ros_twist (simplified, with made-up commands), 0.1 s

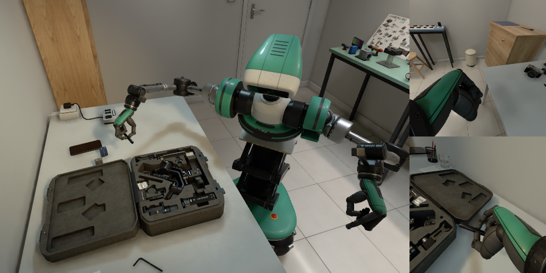R 490 -533 871, 16 32 -94, 89 -46 -1, 1, tips 18 35 106, 19 56 108, 6 45 63, -10 43 56, -22 41 51. L 624 375 981, 47 -39 -79, -64 -77 0, 0, tips 21 -44 80, 17 -48 124, 6 -44 74, -10 -41 66, -22 -39 59. Base. Camera 1235 215 1615, -73 -35 -58, -45 89 2

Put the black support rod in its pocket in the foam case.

right_twist: {linear: {x: 0.130, y: 0.230, z: -0.002}, angular: {x: -0.02, y: 0.00, z: 0.74}}
right_gripper: {position: 0.000}
right_thumb: {thumb_x: 0.000, thumb_y: 0.000, thumb_z: 0.000}
right_index: {index_x: 0.000, index_y: 0.000, index_z: 0.000}
right_middle: {middle_x: 0.000, middle_y: 0.000, middle_z: 0.000}
right_ring: {ring_x: 0.000, ring_y: 0.000, ring_z: 0.000}
right_little: {little_x: 0.000, little_y: 0.000, little_z: 0.000}
left_twist: {linear: {x: 0.000, y: 0.000, z: 0.000}, angular: {x: 0.00, y: 0.00, z: 0.00}}
left_gripper: {position: 0.000}
left_thumb: {thumb_x: 0.000, thumb_y: 0.000, thumb_z: 0.000}
left_index: {index_x: 0.000, index_y: 0.000, index_z: 0.000}
left_middle: {middle_x: 0.000, middle_y: 0.000, middle_z: 0.000}
left_ring: {ring_x: 0.000, ring_y: 0.000, ring_z: 0.000}
left_little: {little_x: 0.000, little_y: 0.000, little_z: 0.000}
cmd_vel: {linear: {x: 0.000, y: 0.000}, angular: {z: 0.00}}
